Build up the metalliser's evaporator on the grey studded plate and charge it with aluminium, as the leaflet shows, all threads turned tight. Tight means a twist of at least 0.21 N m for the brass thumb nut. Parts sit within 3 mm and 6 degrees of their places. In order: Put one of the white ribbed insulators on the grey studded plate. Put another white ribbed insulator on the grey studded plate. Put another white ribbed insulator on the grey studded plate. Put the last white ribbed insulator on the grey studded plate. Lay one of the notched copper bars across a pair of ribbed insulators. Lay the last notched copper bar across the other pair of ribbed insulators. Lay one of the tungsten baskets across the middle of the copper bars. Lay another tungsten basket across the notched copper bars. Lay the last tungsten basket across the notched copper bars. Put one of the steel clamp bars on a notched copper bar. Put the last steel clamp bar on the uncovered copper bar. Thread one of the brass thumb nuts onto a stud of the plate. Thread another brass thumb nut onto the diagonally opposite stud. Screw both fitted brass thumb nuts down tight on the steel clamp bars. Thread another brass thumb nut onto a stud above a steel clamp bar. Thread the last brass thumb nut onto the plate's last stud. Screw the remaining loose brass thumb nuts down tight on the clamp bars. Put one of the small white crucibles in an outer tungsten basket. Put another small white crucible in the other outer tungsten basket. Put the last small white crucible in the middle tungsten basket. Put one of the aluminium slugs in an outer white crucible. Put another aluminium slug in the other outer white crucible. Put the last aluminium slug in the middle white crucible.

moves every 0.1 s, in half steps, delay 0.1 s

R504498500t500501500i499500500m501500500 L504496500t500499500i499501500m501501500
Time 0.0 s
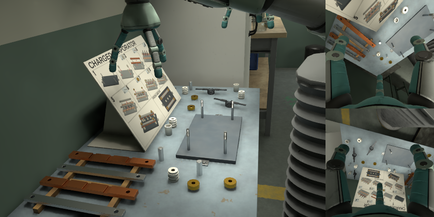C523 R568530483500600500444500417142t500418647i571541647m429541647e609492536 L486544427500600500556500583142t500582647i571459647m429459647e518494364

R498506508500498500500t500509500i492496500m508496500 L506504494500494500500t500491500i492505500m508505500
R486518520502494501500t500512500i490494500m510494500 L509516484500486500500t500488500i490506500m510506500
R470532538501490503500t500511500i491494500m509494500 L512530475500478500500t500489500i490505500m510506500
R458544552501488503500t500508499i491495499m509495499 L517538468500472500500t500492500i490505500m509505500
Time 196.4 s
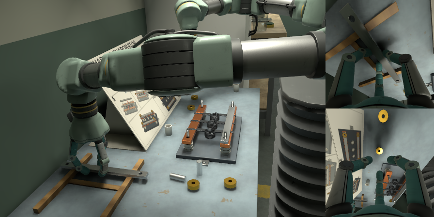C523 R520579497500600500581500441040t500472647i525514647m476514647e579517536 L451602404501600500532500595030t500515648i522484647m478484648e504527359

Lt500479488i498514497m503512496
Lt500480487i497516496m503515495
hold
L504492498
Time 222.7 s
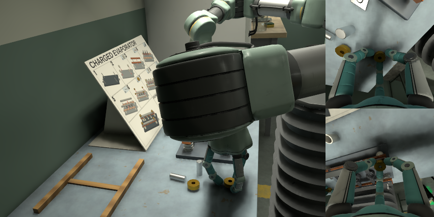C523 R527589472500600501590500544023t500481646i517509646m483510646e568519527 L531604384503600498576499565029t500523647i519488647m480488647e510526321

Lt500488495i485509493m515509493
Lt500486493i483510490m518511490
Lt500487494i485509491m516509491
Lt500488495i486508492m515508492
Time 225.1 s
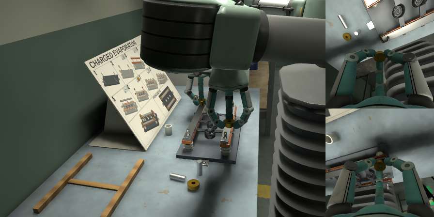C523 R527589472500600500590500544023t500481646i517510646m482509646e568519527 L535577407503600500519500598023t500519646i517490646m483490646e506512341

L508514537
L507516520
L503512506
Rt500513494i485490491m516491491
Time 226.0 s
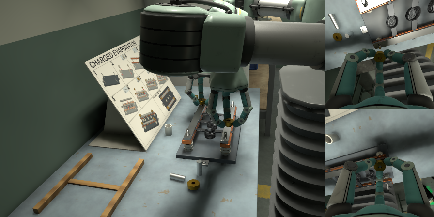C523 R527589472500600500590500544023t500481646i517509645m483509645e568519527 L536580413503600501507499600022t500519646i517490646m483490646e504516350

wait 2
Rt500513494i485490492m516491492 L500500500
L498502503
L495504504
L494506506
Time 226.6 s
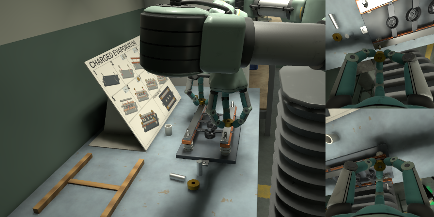C523 R527589472500600500590500544023t500481646i517509646m483509646e568519527 L536581414503600501507499600022t500519646i517490646m483490646e504516350

L495508504
L498510503
L500510500
L501512498499500502500
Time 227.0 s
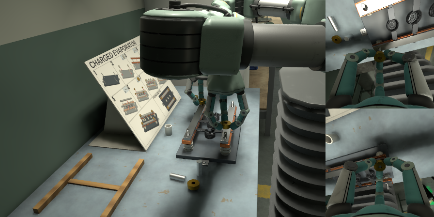C523 R527589472500600500590500544023t500481646i517509646m483509646e568519527 L535583414503600501508499600022t500519646i517490646m483490646e504517351

L503512499
L503512499
L503510499
L501512498
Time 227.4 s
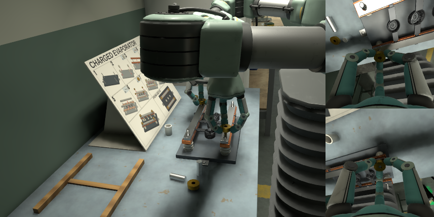C523 R527589472500600500590500544023t500481646i517509646m483509646e568519527 L535585414502600500508500600022t500519646i517490646m483490646e504519351

L503512499
L503512499
L503510499
L501508498
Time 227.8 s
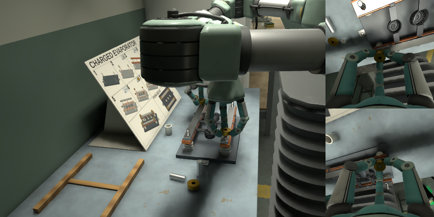C523 R527589472500600500590500544023t500481646i517509646m483509646e568519527 L535588414502600500507500600022t500519646i517490646m483490646e504520352

hold
hold
hold
R501498498502546501500t500512494i487490492m515493492 L503498499500546500500
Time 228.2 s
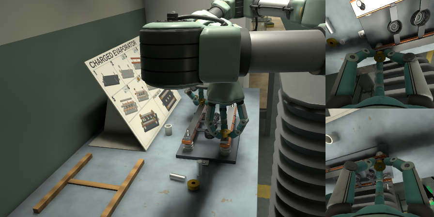C523 R527589472500600500590500544023t500481646i517509646m483509646e568519527 L535589415502600500508500600022t500519646i517491646m483490646e504521351

R501498498501592503500t500512495i488491493m514493493 L503498499503592499500i485508492m514509492
R501498498501624503500t500511495 L503498499503626499500t500488494i486508493m514508493
R502498501499630502500i487492493 L504498498503634499500i487508493
R503498499500632500500m512492493 L504498498502634501500t500489495m514507494
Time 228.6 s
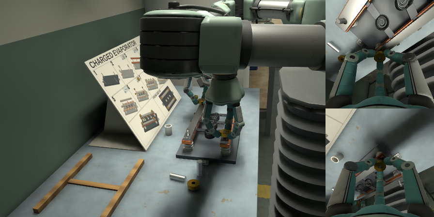C523 R526589472499600501600501493023t500481646i518509646m483510645e568522528 L535589415503600500557498582022t500519646i516490646m483491646e504518352

R503498499499634502500 L504498498503634499500
R503498499499634502500 L504498498503634499500
R503498499499632502500 L501496498504634500500
R503498499500632500500t500511495i486492493m513491494 L501496498504636500500
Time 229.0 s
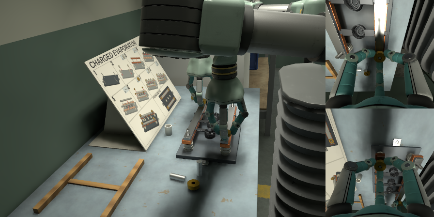C523 R527589472499600501563501422023t500481646i518509646m483510645e568528528 L535589415503600500599498514023t500519646i517490646m483490646e505511353

R501498498500632500500 L501498498504636500500
R501498498500632500500 L501498498503634499500
R501498498499632502500 L503498499503634499500
R501498498499632502500 L503496499503634499500i488509493m513507493
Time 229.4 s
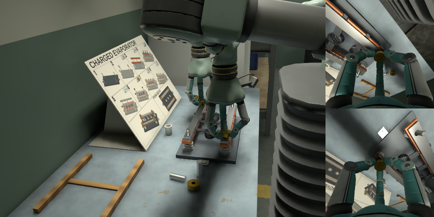C523 R527589472500600501487501401023t500481646i518509646m483510646e568534528 L535589414502600500577498437023t500519646i517490646m483490646e506505354

R501498498499626502500i486493493m512491493 L503498499504628500500i488509494
R501498498500588500500t500510496i487493494m511492494 L501496498503588499500
R501498498500544500500i487494494 L501498498502544501500i488508494
L503496499500512500500
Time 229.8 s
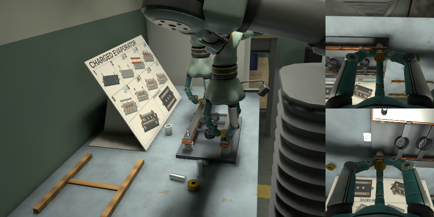C523 R527589472500600501428500430023t500481646i518509646m483510646e569540527 L535589414503600500520499402023t500519646i517490646m483490646e507501356

Rm510493494
Rt500510496i488494495m510493495
Rt500507497i491496496m507495496 L503498499500498500500t500492496i491507495m510505495
R502500497500486500500t500503499i497499499m503498499 L503500499501486503500t500497499i497502499m504502499
R502502497500466500500t500499500i501500500m499500500 L504502498500466504500t500501500i501500500m499500500
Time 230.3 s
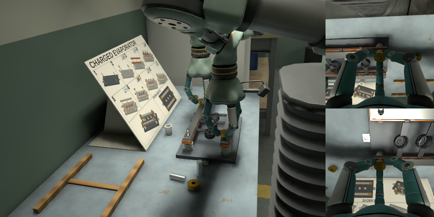C523 R527589472500600501427500432024t500481646i518509646m483510646e568540527 L535589414502600500519499402023t500519646i517490646m483490646e507501356

R502502497500430500500t500498500i502501500m498501500 L504502498500430504500t500502500i502499500m498499500
R504502498500398500500t500497500i503501500m498502500 L502500497499398502500t500503500i503498500m497499500
R503500499500378500500t500497500i503502500m498503500 L501500498500376500500t500503500i503498500m497499500
R504496498500372500500m498502500 L502498497500368500500i502498500
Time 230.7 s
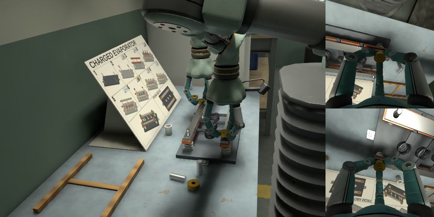C523 R527590472500600500455500411028t500478647i520510646m481510646e568538527 L535589415500600500551500414028t500522646i519489646m480488646e507502356

R502496497500370500500t500498500 L501498498500366500500t500502500i502498500
R502496497500370500500t500498500 L504498498500366500500m499499500
R503498499500370500500m499501501 L501498498500366500500t500502500
R502496501500370500500i501501501 L503498499500366500500i501500500
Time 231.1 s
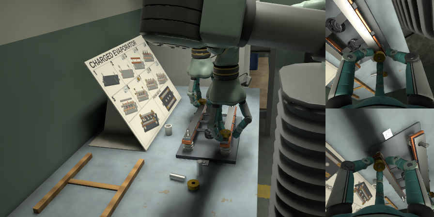C523 R527590472500600500532500405033t500475647i522512646m479512646e568531528 L535589414501600500598499478033t500525646i521487646m478488646e505508354

R503498499500368500500 L501498498500366500500
R501498498500368500500 L503498499500368500500
R501498498502370501500 L501498498499368502500
R503498499502370501500m499501500 L503498499500368500500
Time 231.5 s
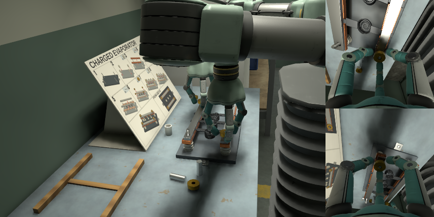C523 R527590472500600500591500458035t500474647i523513647m478512647e568525528 L535589414501600500583499556035t500526646i522487646m478487646e504515353

R503498499502370501500 L501498498500366500500
R503496499501368498500 L503498499500366500500
R501496498501370498500 L501498498500366500500
R501496498500370500500 L501498498499366502500
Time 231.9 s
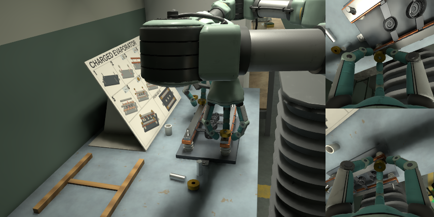C523 R527590472499600500593500536036t500474647i523513647m477513647e568520528 L535589414501600500515500599035t500526646i522487646m478487646e504521352

R501498498500370500500 L502498497500366500500
R503498499500368500500 L503498499500368500500
R503498499500368500500 L503498499500368500500e503552502
R503496499500370500500 L503498499500368500500
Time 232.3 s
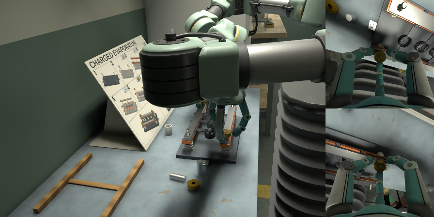C523 R527590472500600500539500592036t500474647i523513647m477513647e568515527 L535589414500600500438500579035t500526646i522487646m478487646e504529351

R501498498500370500500 L503498499500366500500
R501498498500370500500 L503500499500366500500
R501498498500370500500 L503498499500366500500
R503496499500370500500 L501498498500368500500
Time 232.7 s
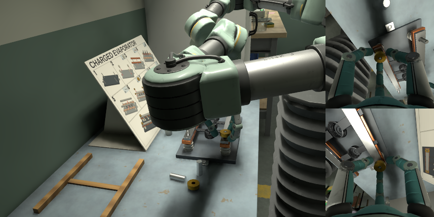C523 R527590472500600500461500592036t500474647i523513647m477513647e567511526 L535589414500600500400500509035t500526646i522487646m478487646e504538352

R503496499502368501500 L501498498500368500500
R504498498502368501500 L503498499498368499500e504532505
R501498498502368501500 L503498499498366499500e502520504
R503498499501378498500 L503498499500374500500
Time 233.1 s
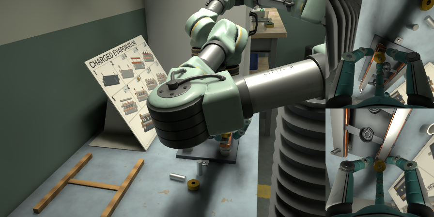C523 R527589472499600500407499536036t500474647i523513647m477513647e567507524 L535589414500600500425501433035t500526646i522487646m478487646e506545352

R503498499501414498500 L503498499500412500500
L503498499500456500500
R501498498500488500500
hold
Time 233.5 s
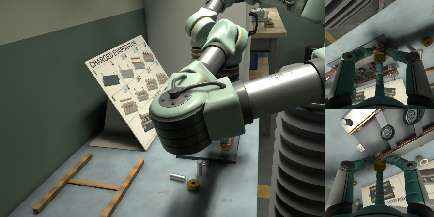C523 R527589472500600500402500480036t500474647i522513647m477513647e567504523 L535589414501600500475500403035t500526646i522487646m478487646e506548353

Ri501500500
R503498499500502500500t500504500i496498500m504498500 L501498498500504500500t500497500i497502500m503502500
R504498498500514500500t500505500i495497500m505497500 L501498498500516500500t500496500i496502500m504502500
R504496498500534500500t500505500 L501498498499534502500i496502500m504502500
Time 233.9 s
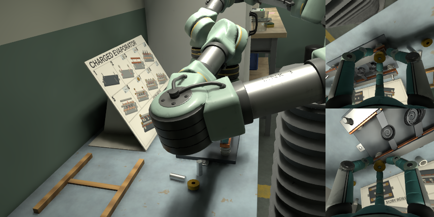C523 R527589472500600500402500479035t500475647i522513647m478513647e567504523 L535589414501600500475500403035t500525646i522487646m478487646e506548353

R503496499500570500500t500502499i497498499m503498499 L500498500501568503500t500496500i496502500m503502500
R503498499500602500500t500507497i491495495m509494495 L503498499501598503500t500499500i497502499m503502499
R503498499500622500500t500510495i487493493m513492493 L503498499500620500500t500494497i490506495m510506495
R503498499500630500500t500511496i485493493m514491493 L504498498500626500500t500487493i482512489m518510489
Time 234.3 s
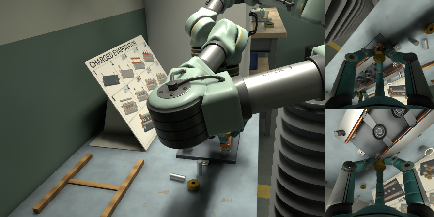C523 R527589472500600500401500515025t500480646i518509646m482511646e567506524 L535589414499600500443500417027t500521646i518488647m481490647e505544353

R503496499500632500500t500513494i482491490m517489490 L501498498498628499500t500486493i482512489m520510489
R503496499500632500500t500515493i478490488m520487489 L501496498500628500500t500484492i480513487m522510487
R503496499500632500500i479490488m519488489 L501496498500628500500
R503496499500632500500i479491489m518488490 L502496497500628500500t500485493
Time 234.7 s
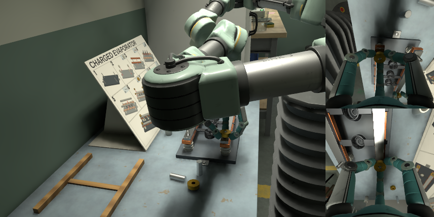C523 R527590472500600500441500581023t500481645i518508646m484511645e568510525 L535590414500600500402500481023t500519645i516490645m483491645e504536352

R503496499500632500500t500513494i480492490m516489491 L502496497500628500500
R504496498500632500500 L502496497500628500500
R503496499502632501500t500512494i481493490m515489491 L501496498500628500500
R504496498502632501500i482494491m514489492 L501494498500628500500
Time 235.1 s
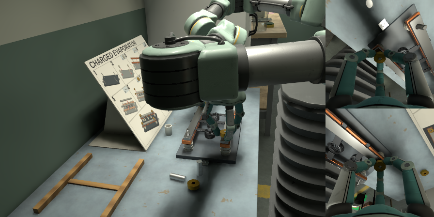C523 R527590472500600500528500596023t500481646i518508646m484511646e568515527 L535590414500600500423500564022t500519645i516490645m483491645e504526352

R504496498500630500500m514490492e499520502 L503494499500630500500
R504496498500630500500 L504494498500630500500
R504496498500632500500 L504494498500628500500
R504496498500632500500 L502494497502628501500
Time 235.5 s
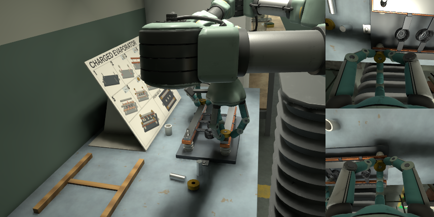C523 R527590472500600500583500555023t500481646i518508646m484510646e568518527 L535590414500600500482500598022t500519645i516490645m483491645e504520352

R504496498500632500500 L501496498500628500500
R504496498500630500500 L503496499500630500500
R504496498500632500500 L503494499499628502500
R504496498500632500500 L504494498502628501500
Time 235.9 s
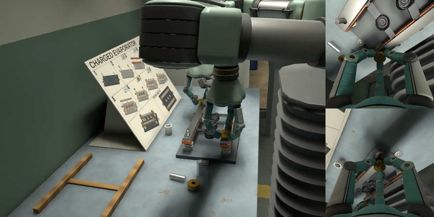C523 R527590472500600500598500478023t500481646i517508646m483510646e568523528 L535590414500600500557500582022t500520645i517490645m483491645e505514354

R504496498500632500500 L502494497500628500500
R504496498500630500500 L502494497500630500500
R504496498500630500500 L503494499500630500500
R502494497500632500500 L503494499500628500500
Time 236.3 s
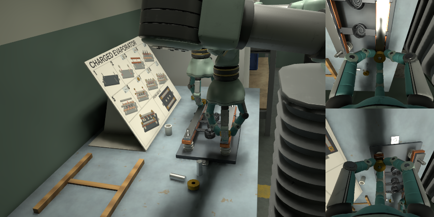C523 R527590472500600500552500414023t500481646i517509646m483510646e569529529 L534590414500600500598500518022t500520645i517490645m484491645e506508355

R502494497501632498500 L503494499500628500500
R502496497500632500500i482493491m516490491 L504494498500628500500
R502496497500632500500 L504494498500630500500
R502494497500624500500 L504494498500622500500
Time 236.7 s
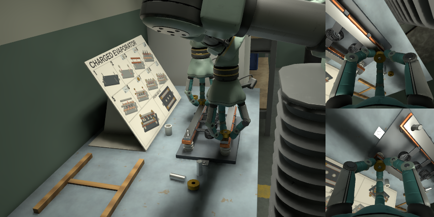C523 R527590472500600500474500403023t500481645i517509646m483510646e569535528 L534590414500600500582500443022t500519645i517490645m483491645e507502356

R501494498500586500500 L504494498500586500500
R501496498500544500500
Lt500490496i486508493m514508493
Lt500488494i484509491m516509491
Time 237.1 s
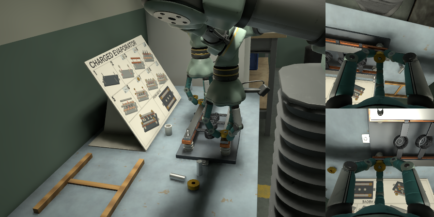C523 R527590472500600500425500433023t500481645i517509646m483510646e569540527 L535590414500600500538500407022t500519645i517490645m483491645e508499358

Lt500487493i482511489m519510489
Lt500485492i479512487m521512487
hold
R504494498502492501500t500506497i491496496m508495496 L504494498500492500500t500492497i489507495m511506495
R504492498502478501500t500501500i499500500m501500500 L504492498500478500500t500501500i500501500m500500501
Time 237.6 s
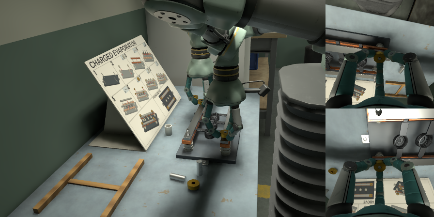C523 R527590472500600500425500434023t500481645i517509646m483510646e569540527 L535590414500600500538500407022t500519645i516490646m483491645e508499358

R504492498502448501500t500498500i501501500m499501500 L504492498502450501500t500502500i501499500m499499500
R503492499500414500500t500497500i502501500m498501500 L504494498502416501500t500503500i502498500m498499500
R501494498500386500500t500497499i503501499m498502499 L502496497500388500500m498500499
R501498498500372500500t500498500 L501498498500376500500
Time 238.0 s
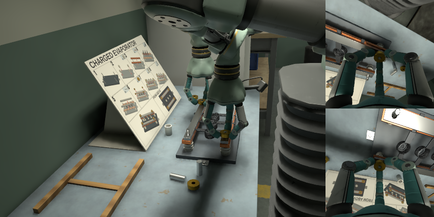C523 R527589472500600500453500412028t500478646i519511646m480511647e569537528 L535589414500600501567501426028t500522645i519489646m481488646e508500357

R501498498500368500500t500499500 L501498498500372500500
R501498498500368500500t500499501i502501501 L501498498500372500500i501500500m499500500
R503496499500368500500t500498501i502502501m499501501 L501498498500372500500t500501500m499499500
R503498499500368500500 L501498498500374500500i501500500
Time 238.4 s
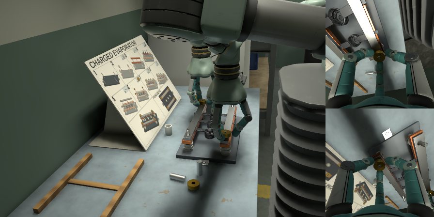C523 R527589472500600500531500405032t500476646i521511646m479512646e569531528 L535589414500600500600500494030t500523645i520488646m480489646e506505355

R503496499500368500500 L501498498502374501500t500502501i502499500m499499500
R503498499502368501500t500499500m499500500 L503498499502374501500t500502501
R501496498502368501500 L503498499502372501500t500502501m499499500
R502498497502368501500 L503498499500372500500
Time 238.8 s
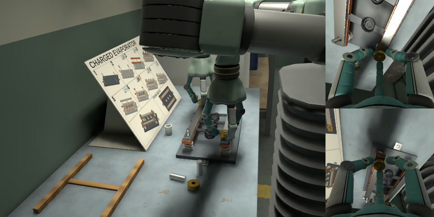C523 R527589472499600500590501457035t500475646i522513646m478513647e569525528 L535589414500600500575500566033t500525646i522487646m479488646e505511354

R501496498501368498500 L501498498500372500500
R503498499501368498500 L501498498500374500500
R503496499500368500500 L501498498500374500500
R503498499500368500500 L503498499500374500500
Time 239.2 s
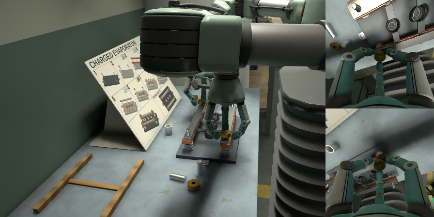C523 R527589472500600500593500536036t500474646i522513646m477513646e568519528 L535589414500600500507500600035t500525646i522487646m478487646e504517353

R502498497500368500500 L503498499502372501500
R501498498500368500500 L503498499502372501500
R501496498500368500500 L504498498502372501500
R503496499500368500500 L501498498500374500500
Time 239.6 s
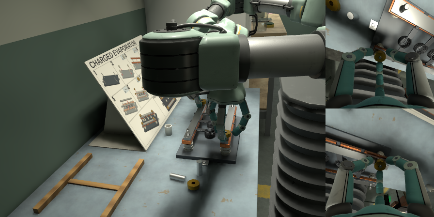C523 R527589472500600500539500592036t500474646i522513646m477513646e568515527 L535589414500600500435499576035t500525646i522487646m478487646e504524352

R503496499500368500500 L501498498500374500500
R503498499500368500500 L501498498500374500500
R501498498500368500500 L503498499500372500500
R501498498502368501500 L503498499500372500500
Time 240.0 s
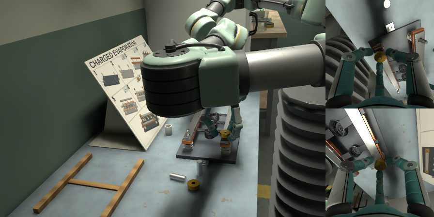C523 R527589472500600500460500592036t500474646i522513646m477513646e568510526 L535589414500600500400500508035t500525646i522487646m478487646e504532352

R503498499500368500500 L503498499500372500500
R501496498500368500500 L503498499502374501500
R503496499501368498500 L503498499502374501500
R501496498502368501500 L503498499502374501500
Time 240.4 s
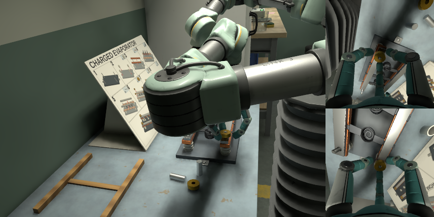C523 R527589472500600500406500534036t500474646i522513646m477513646e568507524 L535589414500600500424500435035t500525646i522487646m478487646e504539352

R503498499500392500500 L501498498500396500500
R503498499500436500500 L501498498500438500500
R503498499500474500500 L501498498500476500500
hold
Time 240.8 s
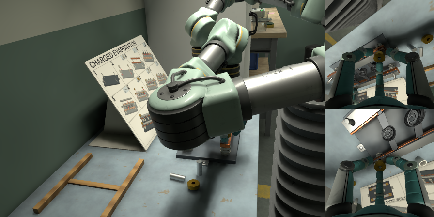C523 R527589472500600500403500477036t500474646i522513646m477513646e567504523 L535589414500600500470500405035t500525646i522487646m478487646e505546353

L503498499
hold
R501498498500508500500t500505500i496498500m504498500 L503498499500508500500t500496500i496502500m503502500
R501498498501522498500 L502500501500522500500
R501498498501552498500i496498500m504498500 L502500501500550500500t500495500i496502500
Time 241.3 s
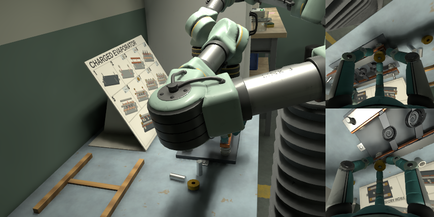C523 R527589472500600500403500476034t500475646i522513646m478513646e567504523 L535589414500600500469500405034t500525646i522487646m478487646e506546353

R501498498500588500500t500501500i499499500m501499500 L502500501500584500500i497502500m503502500
R501498498500616500500t500505498i493496497m507496497 L503498499500612500500t500496499i495503498m504502499
R503498499500628500500t500511495i486492493m514491493 L503498499500624500500t500489495i487508493m513507494
R503498499500632500500t500517492i479488488m521487488 L503498499500628500500t500483491i480512487m521511488
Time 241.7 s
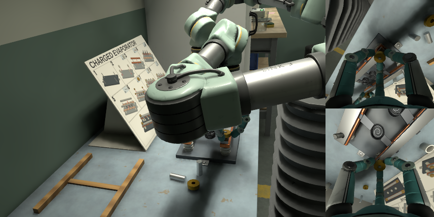C523 R527589472500600500402500521027t500479646i518510646m481511646e567506524 L535589414500600500432500427026t500521647i518489646m481490646e505542353

R503498499502632501500 L503498499500628500500t500484492i482511489m519510489
R503498499502632501500t500514493i481491489m518488489 L503496499500628500500t500485493i483511490m517509490
R503496499502632501500t500513494i482491490m517488490e498516503 L503496499500628500500t500485493i482511490m518510490
R503496499499632502500i483492490m516488490 L503496499500628500500t500484492i481511489m519511489
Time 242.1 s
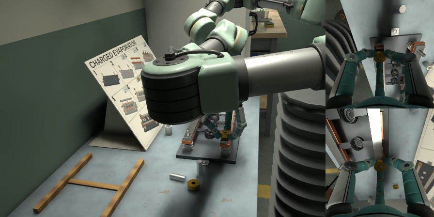C523 R527589472500600501448500585022t500481645i517509645m483511646e567509525 L535590414500600500400500496022t500519646i516490645m483490645e504533352

R503496499499632502500i483492491 L503496499500628500500
R504498498500632500500t500512494m515488491 L503496499500628500500
R504496498500634500500i483493491 L503496499500628500500
R504496498502634501500 L503496499500628500500
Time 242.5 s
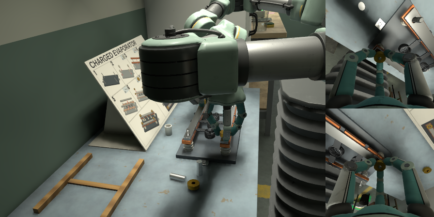C523 R527589472500600500525500597023t500481645i517509646m483511646e568513526 L535590414500600500427500568022t500519646i516490645m483491645e504525352

R504496498502632501500 L504496498500628500500
R504496498500632500500 L504494498500628500500
R504496498500632500500 L504494498500628500500
R504496498500632500500 L503496499500628500500
